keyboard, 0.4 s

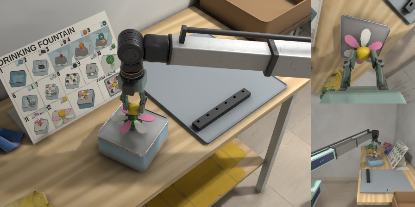R -61 929 875, 1 100 0, 97 -1 -24, 39. Base. Camera 1109, 0 72 69, 100 0 0

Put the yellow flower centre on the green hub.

> f2 x10
